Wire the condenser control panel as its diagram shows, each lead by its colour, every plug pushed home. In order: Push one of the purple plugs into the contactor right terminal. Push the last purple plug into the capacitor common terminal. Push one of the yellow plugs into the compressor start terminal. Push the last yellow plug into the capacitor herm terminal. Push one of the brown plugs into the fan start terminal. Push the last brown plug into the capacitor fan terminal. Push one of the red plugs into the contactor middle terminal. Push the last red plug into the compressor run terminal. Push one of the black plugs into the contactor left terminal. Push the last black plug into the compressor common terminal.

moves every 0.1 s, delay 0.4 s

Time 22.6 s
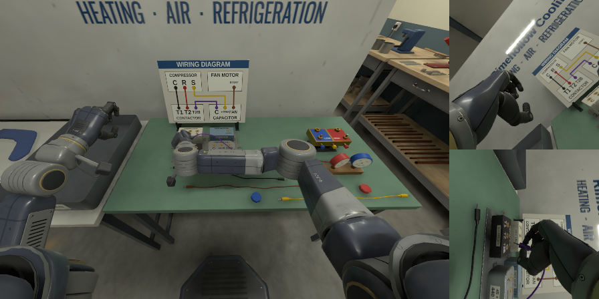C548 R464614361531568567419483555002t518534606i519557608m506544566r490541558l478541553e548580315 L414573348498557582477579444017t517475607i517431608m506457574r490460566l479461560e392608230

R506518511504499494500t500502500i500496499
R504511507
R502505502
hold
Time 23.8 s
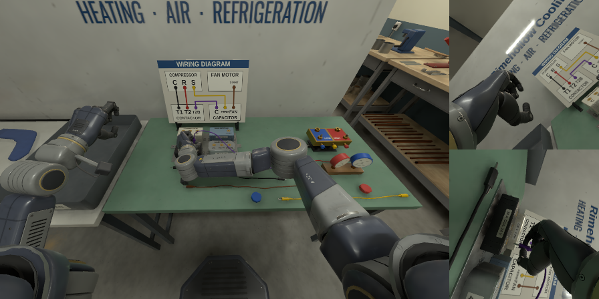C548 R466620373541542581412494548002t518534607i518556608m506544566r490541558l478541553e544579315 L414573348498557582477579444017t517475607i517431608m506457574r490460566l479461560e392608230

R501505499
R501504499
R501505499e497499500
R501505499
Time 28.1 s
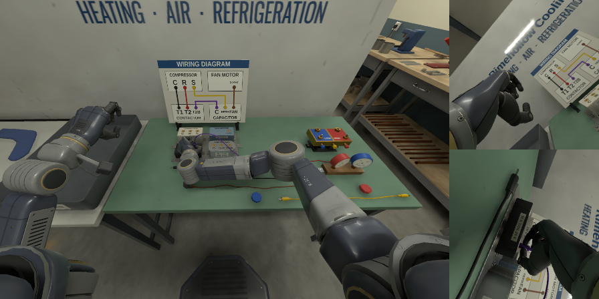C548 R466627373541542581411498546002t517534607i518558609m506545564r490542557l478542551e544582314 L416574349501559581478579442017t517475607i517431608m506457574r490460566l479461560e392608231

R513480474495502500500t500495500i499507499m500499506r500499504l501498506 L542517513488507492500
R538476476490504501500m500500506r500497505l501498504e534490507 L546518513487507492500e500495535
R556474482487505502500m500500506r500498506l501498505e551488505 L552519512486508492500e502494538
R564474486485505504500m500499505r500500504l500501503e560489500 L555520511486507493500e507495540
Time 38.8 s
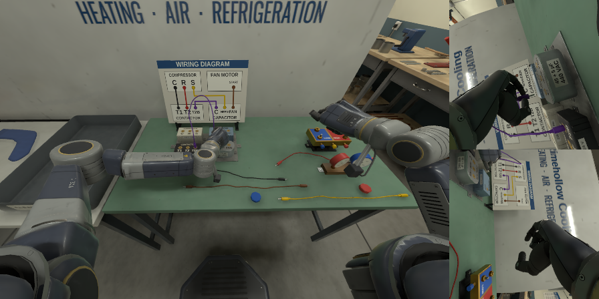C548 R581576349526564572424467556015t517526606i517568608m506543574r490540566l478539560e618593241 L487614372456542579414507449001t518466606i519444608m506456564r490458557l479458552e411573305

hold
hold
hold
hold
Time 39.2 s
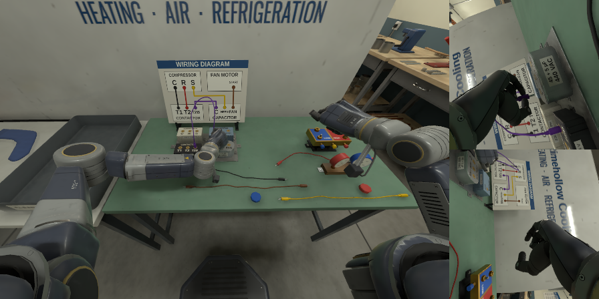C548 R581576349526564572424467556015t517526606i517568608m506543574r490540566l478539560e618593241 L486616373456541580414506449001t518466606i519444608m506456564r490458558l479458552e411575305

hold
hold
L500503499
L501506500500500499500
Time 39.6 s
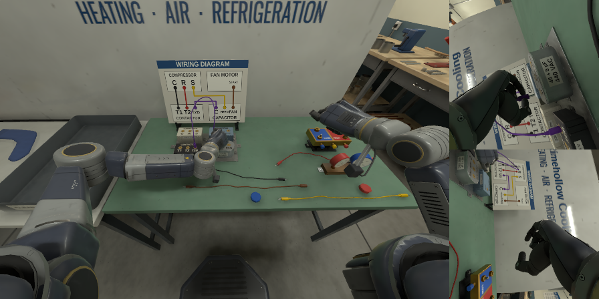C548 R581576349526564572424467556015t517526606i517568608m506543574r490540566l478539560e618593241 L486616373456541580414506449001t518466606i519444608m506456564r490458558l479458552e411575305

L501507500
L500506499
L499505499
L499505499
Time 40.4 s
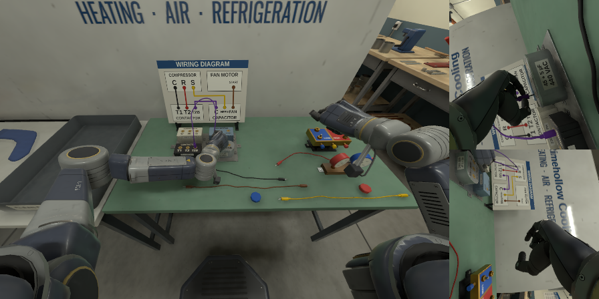C548 R581576349526564572424467556015t517526606i517568608m506543574r490540566l478539560e618593241 L487619373456542580414507449001t518466606i519444608m506456564r490458558l479458552e412577305

L499501499t501495498i501506497r500500499
Li501507497m500499499r500499499l500500499
Lt501491496i501510495m500500499
L498502499501500499500t502483490i503517489m500500501r500500501l500501501
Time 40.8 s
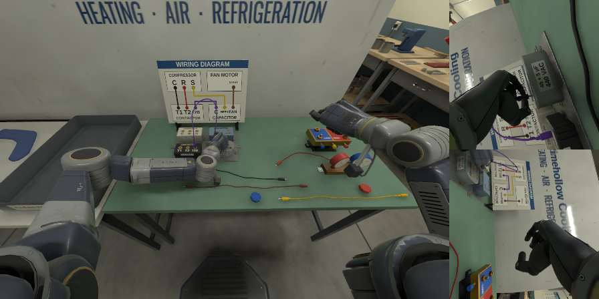C548 R581576349526564572424467556015t517526606i517568608m506543574r490540566l478539560e618593241 L487621373456542580414507449001t517466606i519444608m506456564r490458558l479458552e412578305

L497504498501500498500t504473481i506524480m500500501
L497507498501500498500t505471478i507526477m500500499r499500500l501500500
L498509497501500498500i507527477r499499498l500499499
L499510497500500498500
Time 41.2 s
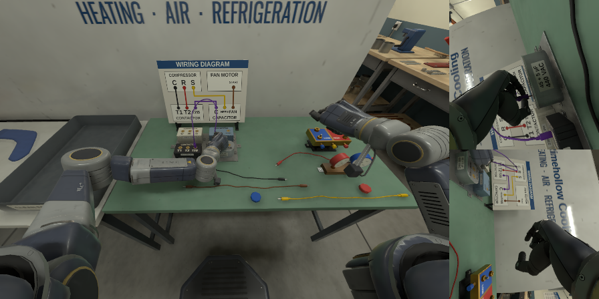C548 R581576349526564572424467556015t517526606i517568608m506543574r490540566l478539560e618593241 L487621373456542580414507449001t517466606i519444608m506455564r490457557l478458552e412578305

L499512497500501498500t506473479e501504499
L499514497m500499499l500500499e501505499
L499514497
L499514497499500499500
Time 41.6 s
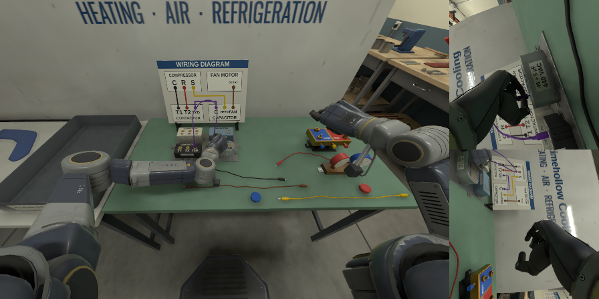C548 R581576349526564572424467556015t517526606i517568608m506543574r490540566l478539560e618593241 L486623373457541581415511449000t516464606i518444608m506455564r490457557l479459552e411581304

hold
L500505498497500502500
L501499499496500504500
L502498499498500504500
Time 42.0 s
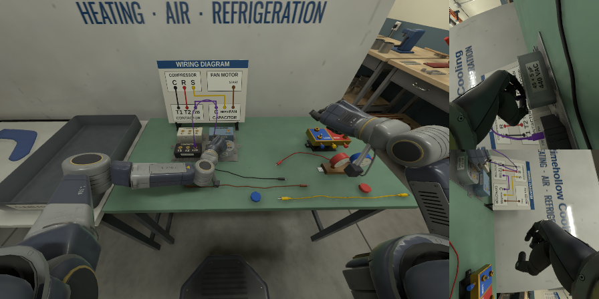C548 R581576350526564573424467556015t517526606i517568608m506543574r490540566l478539560e618593242 L486624374458541581414513450000t514463605i518442609m506455563r490457556l478458551e411582304

hold
hold
hold
L500500499t507475481i507528477
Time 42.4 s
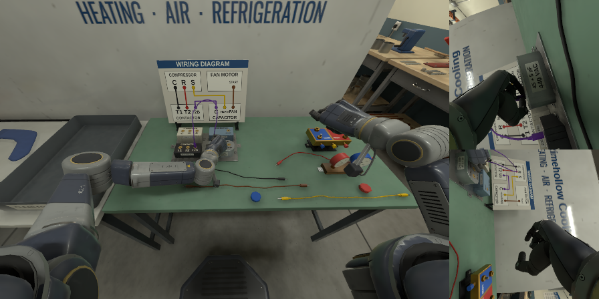C548 R581576350526564572424467556015t517526606i517568608m506543574r490540566l478539560e618592242 L486624373457542580415510449000t513462605i518442609m506455563r490457556l478458551e412581304

Lt506479485i506525482m500500499r500500499
L500499499t505483489i505522486m500500498r500499498l500499499
Lt505486492i504518489m500499497l500499498
L499498499t504490494i503513492r500499498
L499497499t503494497i502508496m500499498r500499498l500499498
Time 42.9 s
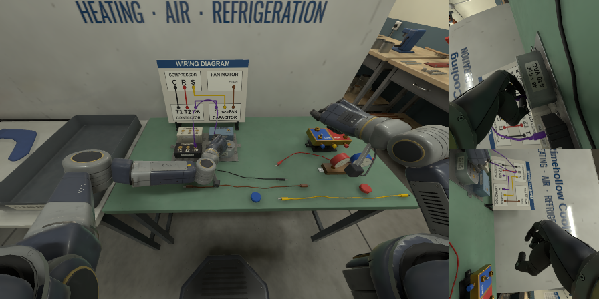C548 R581576349526564572424467556015t517526606i517568608m506543574r490540566l478539560e618592241 L486624373457541580414508449000t514463605i518443609m506455562r490457556l478458551e412580304

L498497499t502499499i501504498m500500499l500499500
Lm500501503r500501502l501501502
Lm500502506r500501504l502502504
L498498499m500502506r500502505l502502504
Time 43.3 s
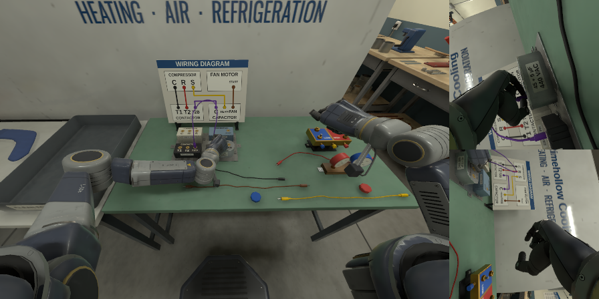C548 R581576349526564572424467556015t517526606i517568608m506543574r490540566l478539560e618592241 L486624373457542580414508449001t515465606i518444609m506454559r490456554l477457549e412580304

R498498497499500500500t500499500i500501500 Li500503498m500501503r500501502l500501501
R495494489498498503500 L499498497t500499500i500501500m500499498r500500498l499500499
R492489480496496506500 L501497495t500501500i500499500m500499496r500498498l499498498
R489485474493496508500 L504496489t500502500i500498500r500499498l500499499
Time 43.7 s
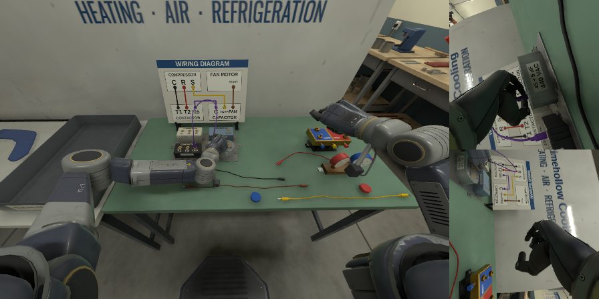C548 R581576349526564572424467556015t517526606i517568608m506543574r490540566l478539560e618592241 L486623373457542580414508449001t516465606i519443609m506455563r490457557l478458551e412580304

R485483471490496510500e508482495 L507495484t500504500i500497499l500499499
R481483470488496512500e508478498 L510490479t500507501i500493499m500500501r500501501l501501501
R478482470487497512500e509476499 L512485476500500499500t500509501i499490499m500501506r500502503l501503503
R475483471485499512500 L507482475499499497500t501505500i499493499r500502507l501503504e502497502
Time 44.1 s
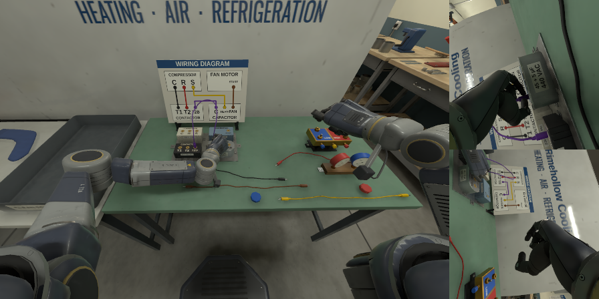C548 R579573343519569570424465555017t517525606i517569608m506543574r490540566l478539560e619591239 L487623372456541580414508449002t516466606i518442610m506455562r490457556l477458551e412580304

R473485473483501512500 L500480475497499494500m500500506r500500505l500500504e495495499
R470489476482503511500 L493479479496499492500m500500506r500500503l501500503
R468492479481505511500 L488479484496498490500m500500506r500500502
R467497484481508510500 L483480488496496488500r500500502l500500502
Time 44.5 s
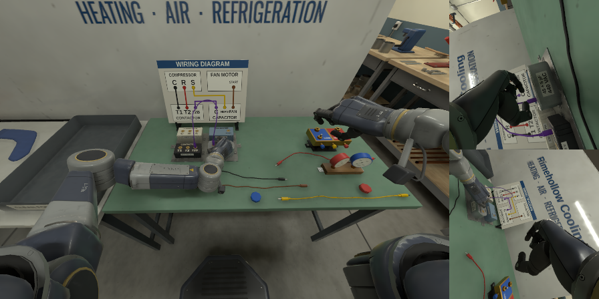C548 R569566330502583556428463558017t517525606i517569608m506543574r490540566l478539560e622582238 L491618363457542580414509449015t516474607i518433608m506456565r490458558l478460552e414580305

R467503488481510509500e503462515 L480480491496496486500m500500502r500500502l500500502
R469509493482512509500e500465515 L476480493497496485500r500500502
R470515496483513509500e499470515 L473480495498495485500l500500502
R473522499485514508500 L472481496498495484500r500501501
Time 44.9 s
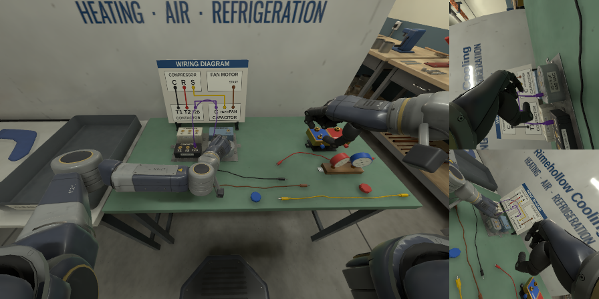C548 R556563319490594531438469572017t517525606i517569608m506543574r490540566l478539560e626567241 L488609354462552576418518446016t517475606i517432608m506456573r490459563l479460556e409579303

R477527502487515507500 L471482496499495484500r500501501
R481532503489515507500 L470483496500495483500l501501501e474507464
R486537504491515507500e497493513 L469483497502494483500e476509461
R493540505493513506500e498500510 L468484496503494484500e481512458
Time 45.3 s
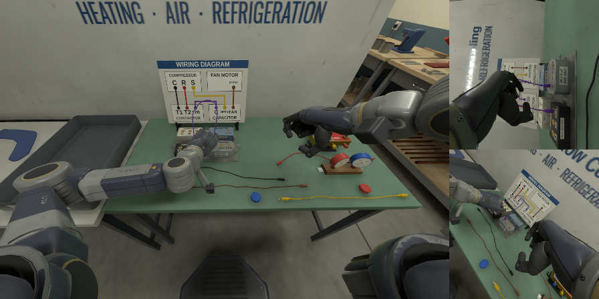C548 R542569316481598508456484588017t517525606i517569608m506543574r490540566l478539560e626552248 L478601352470564571427533440016t517475606i517432608m506456574r490459565l478460559e397580293

R499542504494512505500e500508508 L468486496503493484500e484515457
R504545503496510503500e502517503 L468487496504493484500e490518456
R510545502498508502500e503523496 L469487495505493484500e495520456
R516544500498506502500e504527486 L470489495505492485500e499521459
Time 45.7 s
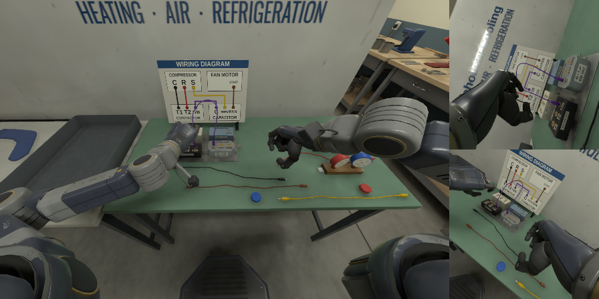C548 R535582317472596497476496597017t517525606i517569608m506543574r490540566l478539560e625546255 L466595350480569569441548435016t517475606i517432608m506456574r490460566l479461560e385583277

R521543498499505501500e504528477 L471490494506492486500e505522461
R525541495500503501500e503524467 L472491494506492487500
R527538492501502501500e501519461 L474492494506493488500
R528534490501501502500 L477493494506493489500
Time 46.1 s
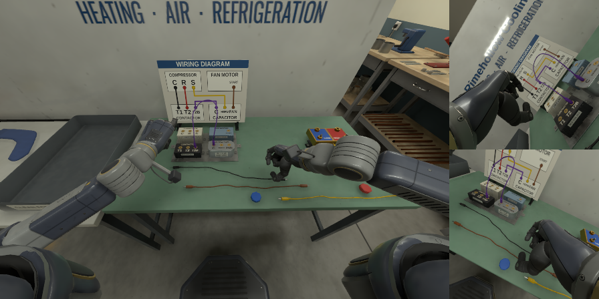C548 R537604319465594495492502600017t517525606i517569608m506543574r490540566l478539560e625553256 L451588349492569572466566433016t517475606i517432608m506456574r490460566l479461560e380590257

R528530488500501504500 L480494495506493490500
R525527485501502506500 L484496496505494492500
R519524485502503506500e496492470 L487497496503496494500
R511514490501502504500 L493498497502498497500
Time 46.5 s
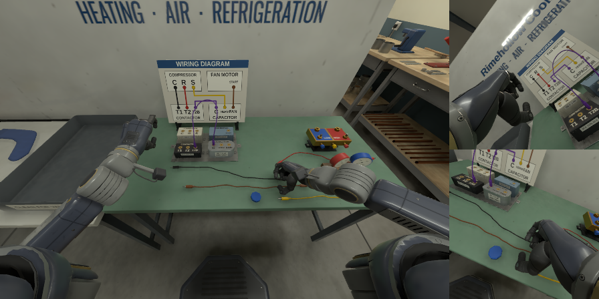C548 R548622317463593497496502600017t517525606i517569608m506543574r490540566l478539560e626563242 L439584347496563578487577437016t517475606i517432608m506456574r490460566l479461560e383599241

hold
hold
hold
hold
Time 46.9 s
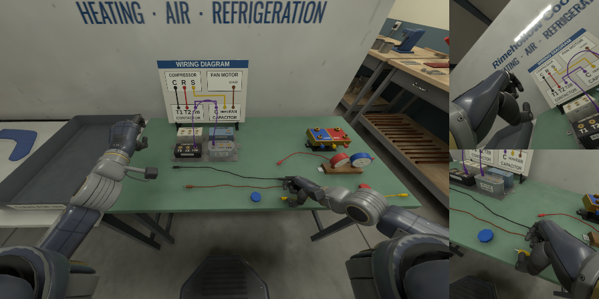C548 R557633312456590499499500600017t517525606i517569608m506543574r490540566l478539560e624563226 L433582346497559581500581441016t517475606i517432608m506456574r490460566l479461560e390607233

hold
hold
L500500498
hold
hold
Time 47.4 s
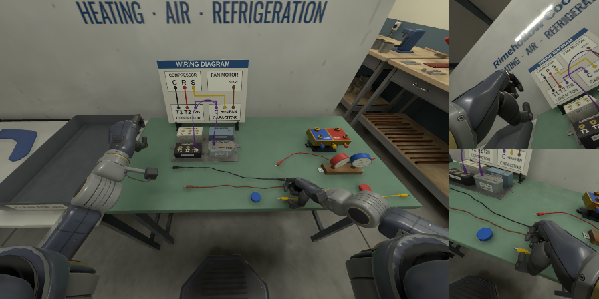C548 R557634311454589499499500600017t517525606i517569608m506543574r490540566l478539560e624562226 L432582346497558581501581442016t517475606i517432608m506456574r490460566l479461560e391608232

hold
R499509499500499500500t500505500i500495500
R499517498
R499517499501499500500i500495500
R499513499501499500500i501495500
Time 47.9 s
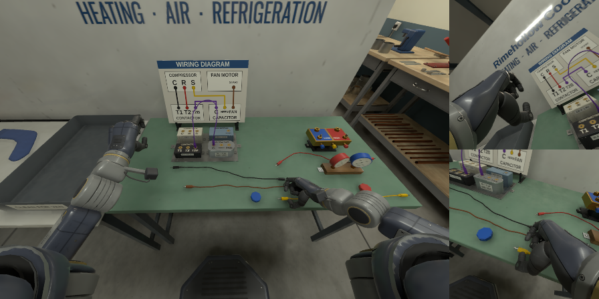C548 R558634311455589499499500600017t517525606i517569608m506543574r490540566l478539560e624562226 L432582345497558581501581442016t517475606i517432608m506456574r490460566l479461560e391608232

R499508499t500501500i500495500
R500504499t500502500i500495500 L499500499
Rt500503500i500495500
Rt500504500i501495500
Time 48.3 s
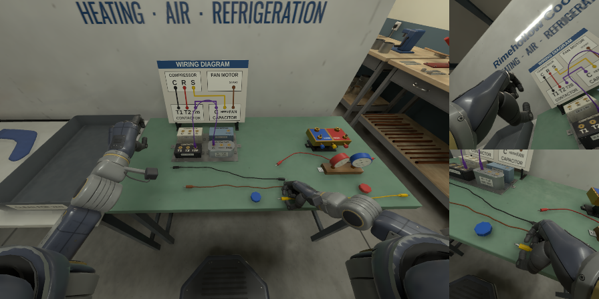C548 R557640311454589499498500600009t517529606i518564608m506543574r490540566l478539560e624566226 L432582345497558581501581442016t517475606i517432608m506456574r490460566l479461560e391608232

Rt500504500i501495500
Rt500500499i500499500
R500501499t500503498i500497497m500500499r500500499l501501498
Rt500506497i501494496m500500497r500500497l501500497
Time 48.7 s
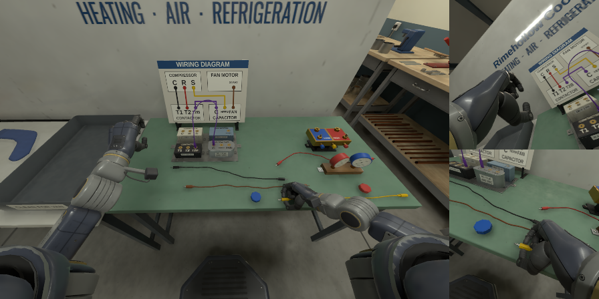C548 R557642311454589499497500600004t518532606i518558608m506543574r490540566l478539560e624568227 L432582346497558581501581442016t517475606i517432608m506456574r490460566l479461560e391608232

Rt500507497l501500497
R500497499t500507498i501493497m500500497r500500497l501500497
R500491499500499499500i501492497m500500497r500500497
R499479500501499499500t500505498i501493497m500500497r500500497l500500498
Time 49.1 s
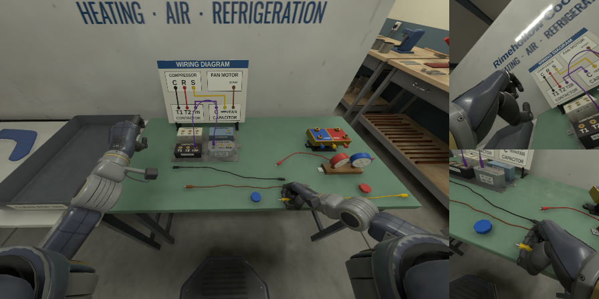C548 R557642311454589499497500600002t518533605i519556607m506543573r490540565l479539559e624568226 L432582346497558581501581442016t517475606i517432608m506456574r490460566l479461560e391608232

R495470502503498498500t501503498i501496498m500500497r500500497l500500498
R482468509506493495500t501502498i501497498m500500497l500500498
R468471517510488493500m500500497r500501498l500501498
R457476525513484491500t500502499m500501498
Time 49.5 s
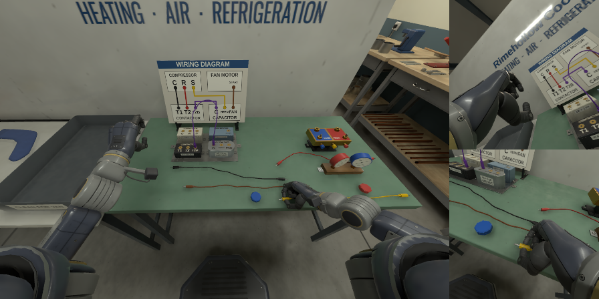C548 R557639311455589499496500600000t517534606i519556608m507544569r490540561l479539555e624567226 L432582346497558581501581442016t517475606i517432608m506456574r490460566l479461560e391608232

R450478529516483489500r499502500l500501499e498531561
R447479530518484488500r499502500l500501500e490530570
R446479530519485486500t500503498i501495497m500500499r500502499
R446479529520486485500t500504498i501494497l500501499
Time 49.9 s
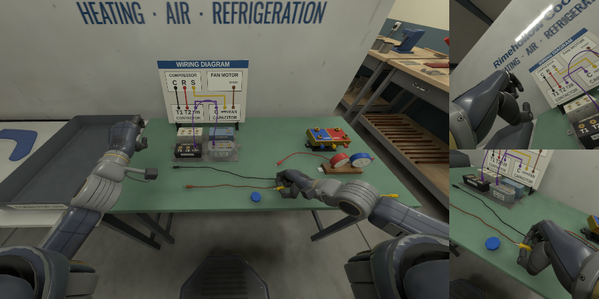C548 R548626317463593504483489598001t518534606i519557608m507544565r491540558l479540553e625566232 L432582346497558581501581442016t517475606i517432608m506456574r490460566l479461560e391608232

R447479528521488484500t500505497i501493497m500500499r500501498
R447480529521490484500t500506497m500501499e456498572
R446480529520491483500t501507497i501492496e450488568
R447480528520492482500e444483560
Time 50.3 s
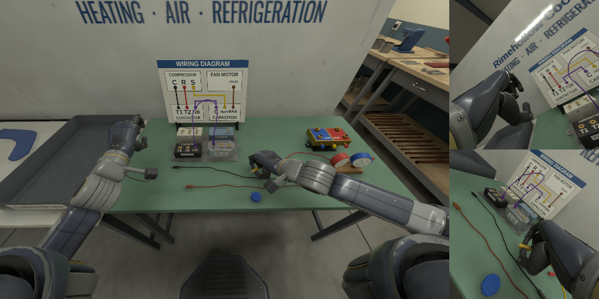C548 R525617332480595522455471584001t518534606i519556608m507544564r490542558l478541552e621578263 L432582345497558581501581442016t517475606i517432608m506456574r490460566l479461560e391608232

R447481528519492482500m500500499e441478550
R448483530518493483500i501493496e439475540
R451486533517495483500
R457493539516496482500
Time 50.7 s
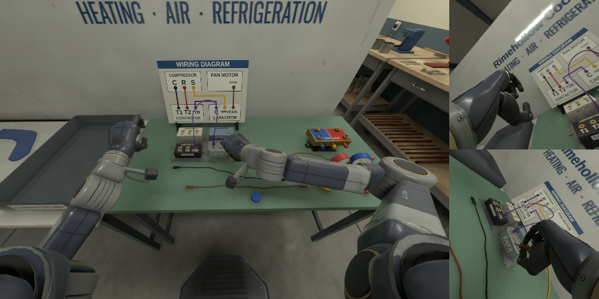C548 R502608346498587549435462565001t518534606i519556608m507545563r490543556l478542551e602578295 L432582345497558581501581442016t517475606i517432608m506456574r490460566l479461560e391608231

R463501544514496482500
R469508548512497483500e455492508
R474513549511497485500e458496504
R481517546509497486500e463501501
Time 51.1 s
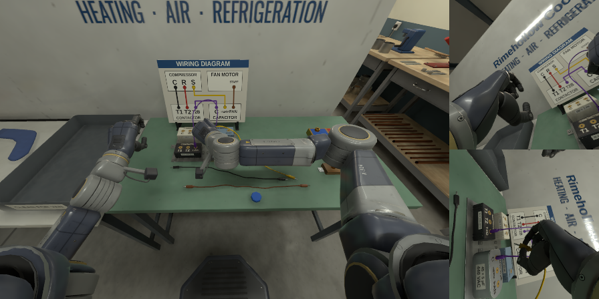C548 R482601360513572568421466551001t518534606i519555608m507545562r490543556l478542551e576567313 L432582345497558581501581442016t517475606i517432608m506456574r490460566l479461560e391608231

R489522540507497487500e468507499
R497525531505498490500t500508496i501492496e479510497
R503524522503498492500
R505518513501499495500
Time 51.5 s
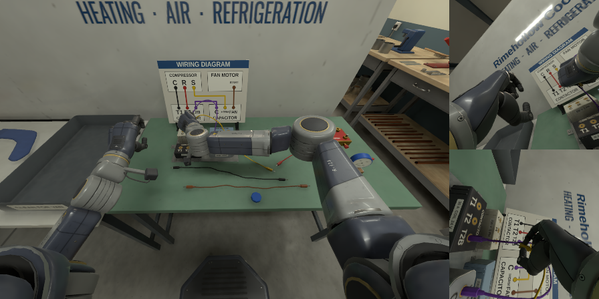C548 R466604383527551582411481541001t518534606i519555608m507545562r490543556l478542551e554564318 L432583345497558581501581442016t517475606i517432608m506456574r490460566l479461560e392608231

R504510506
Rt501507497
Rt500505498i501495498
Rt500504498m500500501
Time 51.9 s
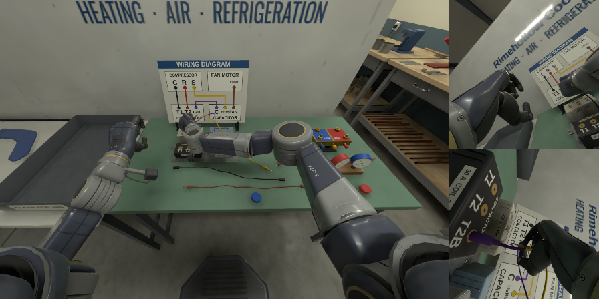C548 R465614396532542585408492538001t518534606i519555608m507545562r490543556l478542551e543568317 L432583345497558581501581442016t517475606i517432608m506456574r490460566l479461560e392608231

R502499499m500499502r500500501
R502500499500499499500l501500501
R502502499498497495500r500499501
R501504500496495491500
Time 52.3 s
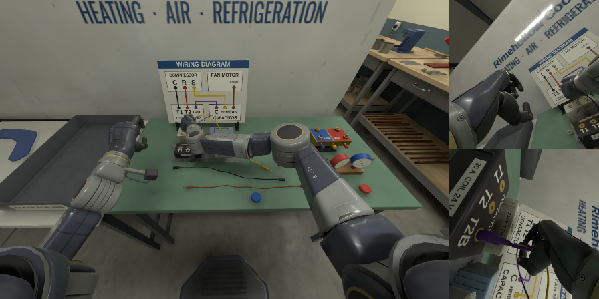C548 R465615397532542585408492538002t518534606i519556608m507545562r490543556l478542551e542569317 L432583345497558581501581442016t517475606i517432608m506456574r490460566l479461560e392608231

R501505500497496492500
R501505499498498495500
R501505499499499497500
R501505499
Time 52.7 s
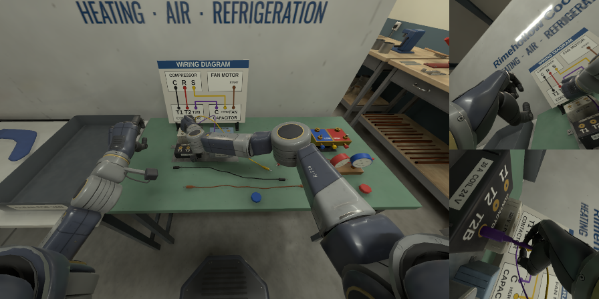C548 R465616397531542585406498535001t518534606i519556609m507544564r490542558l479542552e543569317 L432583345497558581501581442016t517475606i517432608m506456574r490460566l479461560e392608231

R501505498
R501504498
R501504499t501505498i501494497
Rt501506498i501493497r500501499
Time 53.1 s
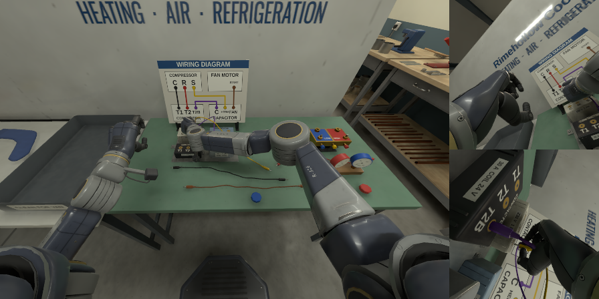C548 R465619397532542585406506532001t518534606i519556609m507544564r490542558l479542552e542568317 L432583345497558581501581442016t517475606i517432608m506456574r490460566l479461560e392608231

Rt502506497i502492496m500501499l500500499
Rt502507497
Rt502509496i502491495r500500499
R502498499m500500499
